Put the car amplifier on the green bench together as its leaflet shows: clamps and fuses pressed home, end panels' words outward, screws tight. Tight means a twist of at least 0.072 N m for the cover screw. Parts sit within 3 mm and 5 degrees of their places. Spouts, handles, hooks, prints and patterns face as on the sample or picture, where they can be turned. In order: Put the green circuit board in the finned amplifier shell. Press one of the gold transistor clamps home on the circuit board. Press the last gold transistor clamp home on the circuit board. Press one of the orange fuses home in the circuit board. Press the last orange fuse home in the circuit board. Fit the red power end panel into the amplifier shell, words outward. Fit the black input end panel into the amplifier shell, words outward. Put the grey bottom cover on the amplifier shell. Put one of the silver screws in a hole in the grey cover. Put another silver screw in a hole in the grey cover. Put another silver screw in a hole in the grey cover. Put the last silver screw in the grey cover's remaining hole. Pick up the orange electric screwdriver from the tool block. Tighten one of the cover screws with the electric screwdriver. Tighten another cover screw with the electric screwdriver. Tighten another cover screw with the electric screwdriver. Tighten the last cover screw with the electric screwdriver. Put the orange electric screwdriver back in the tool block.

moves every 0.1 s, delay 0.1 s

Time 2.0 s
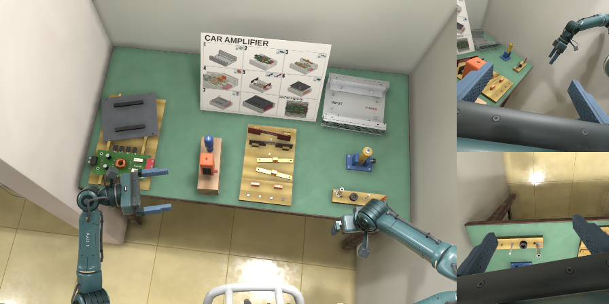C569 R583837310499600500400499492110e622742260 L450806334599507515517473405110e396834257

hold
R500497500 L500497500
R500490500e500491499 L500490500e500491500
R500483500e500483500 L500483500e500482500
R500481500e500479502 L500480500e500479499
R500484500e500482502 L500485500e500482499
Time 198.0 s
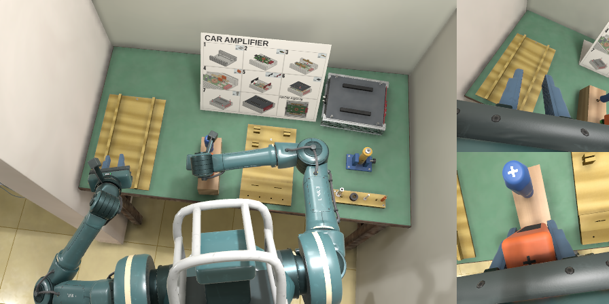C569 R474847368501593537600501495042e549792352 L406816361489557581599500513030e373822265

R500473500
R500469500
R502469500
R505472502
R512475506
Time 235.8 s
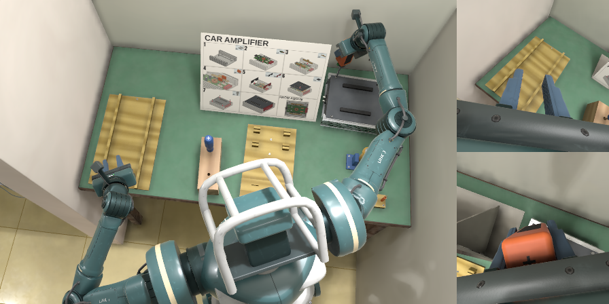C569 R587836466482593534589501545042e605786373 L404816359471557577594500535030e393822257

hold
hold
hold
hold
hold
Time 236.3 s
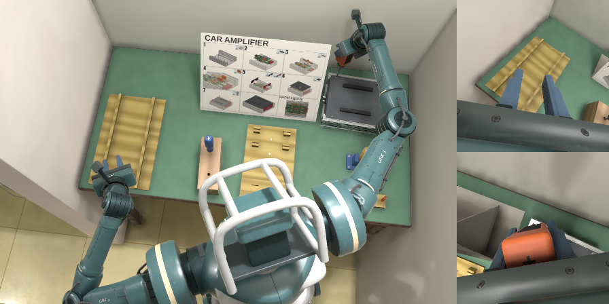C569 R587836466482593533589500546042e605786373 L404816359471557577594500535030e393822257

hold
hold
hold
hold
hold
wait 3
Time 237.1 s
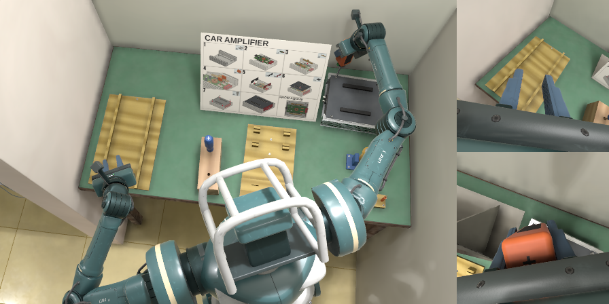C569 R587836466483593533589500546042e605786373 L404816359471557577594500535030e393822257

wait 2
R500505500500500501500
R500504500500499501500
R500501499500497501500
R500499499500495500500
R500496499500496500500
R500493499500498500500
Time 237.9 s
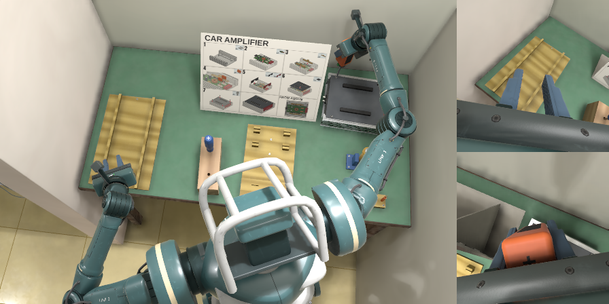C569 R587836465481592533587501549042e606786372 L404816359471557577594500535030e393822257

R500491499
R500492500
hold
R500498500
hold
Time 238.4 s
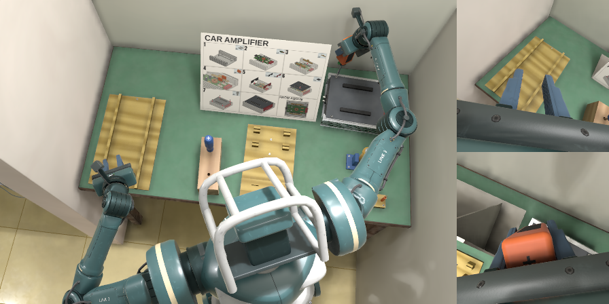C569 R587833465480592533586501551042e606785373 L404816359471557577594500535030e393822258

hold
R500496498
R499492495
R499487487500501500500
R498483478500502500500
R496479467500503500500
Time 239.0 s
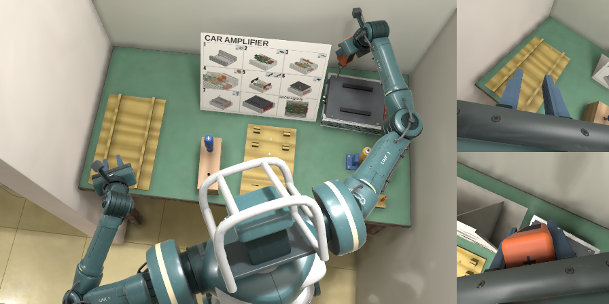C569 R587829462481592533586500550042e609784370 L404816359471557577594500535030e393822257

R491477459500503500500
R484480457500504500500
R477484458500505500500
R469490460500505500500
R462494462500506500500
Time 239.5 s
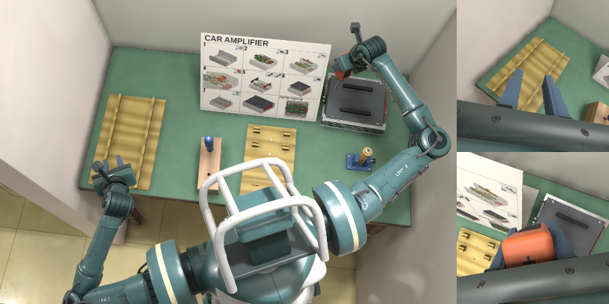C569 R581821442483592535590500544042e623780356 L404816359471557577594500535030e393822257

R458496464499506501500e503497497
R456497465499506501500e498495504
R456498465500506500500e495498507
R455499465500506500500
R456500465499506501500
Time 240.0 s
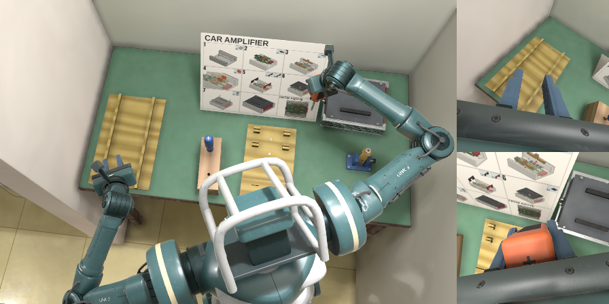C569 R560819422487592536594500534042e624779355 L404816359471557577593500535030e393822257

R456500465499506501500
R456501465500506500500
R455502467500506500500
R453503469500506500500
R452503471499507501500e456503533
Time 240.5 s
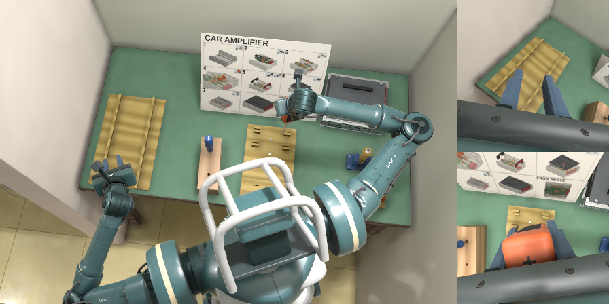C569 R534820401492592537598500522042e614781367 L404816359471557577593500535030e393822258

R451503472499507501500e450502532
R450503474500506500500e445502530
R450504474500506500500e440504525
R451504474499506501500e440494519
R450504474499506501500e440485515
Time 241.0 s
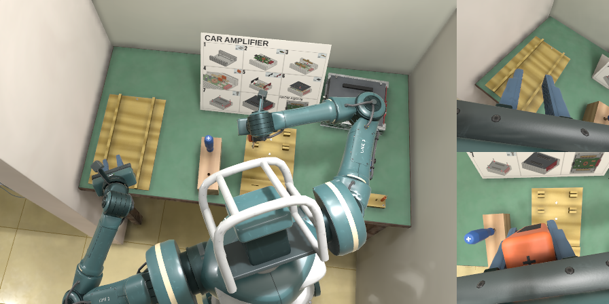C569 R511822388496593538599499512042e586783382 L404816359471557577593500536030e393822257

R450504474500506501500e438480510
R451504474500505500500e438479503
R453504475500505500500e441486498
R459504479500505501500e449493494
R467505482499504501500e460488492
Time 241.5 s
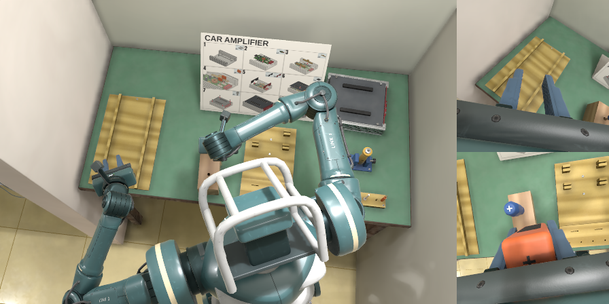C569 R482826373501593538600500500042e553775386 L404816359471557577593500536030e393822258

R478504488e473490493
R488502493500501500500
R495501497
hold
R500499500
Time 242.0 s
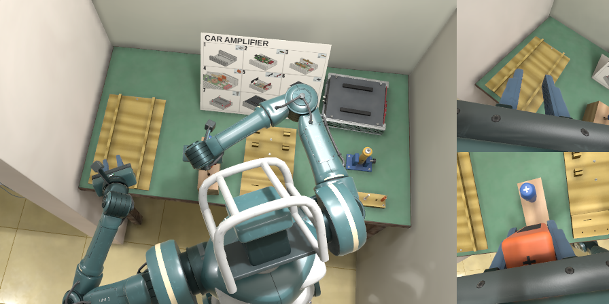C569 R474828368502593538600500496042e539772383 L404816359471557577594500535030e393822257

hold
hold
R501501500
R501504500
R501507500
R500508500
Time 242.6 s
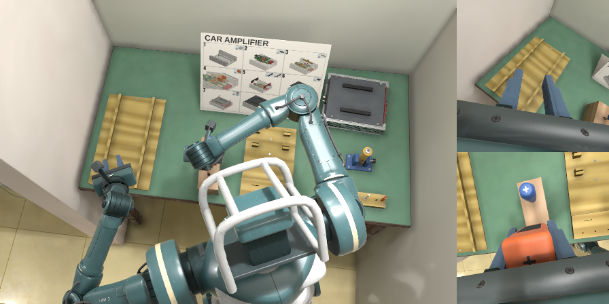C569 R474829368501593538600500496042e540772383 L404816359471557577594500535030e393822257

R500508500
R500508500
R500506500
R500504500
hold
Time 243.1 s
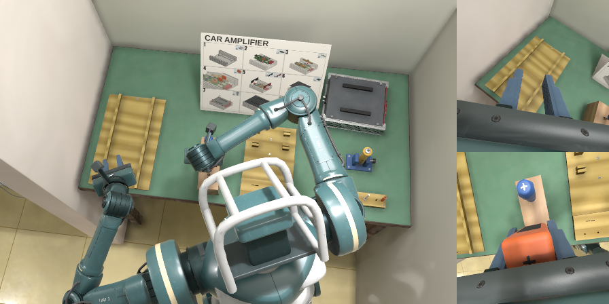C569 R474834368502593538600500496042e540775383 L404816359471557577594500535030e393822257

hold
hold
R500505499
R500512499
R500519500
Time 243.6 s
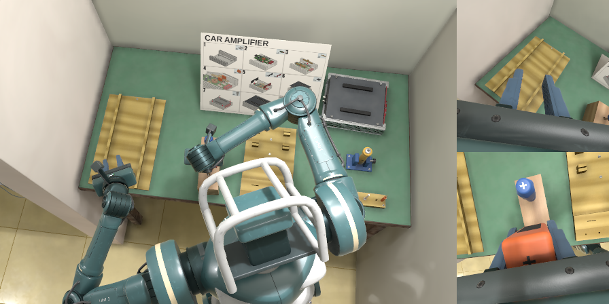C569 R474836368501593538600500496042e539776383 L404816359471557577594500535030e393822257

R501523500
R500522499
R500516499
R500509499
R500505500
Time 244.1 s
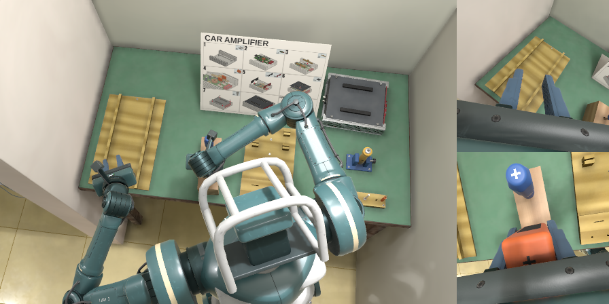C569 R474847368501593538600500496042e539782382 L404816359471557577594500535030e393822257

hold
hold
hold
R500500500500500500516
hold
hold
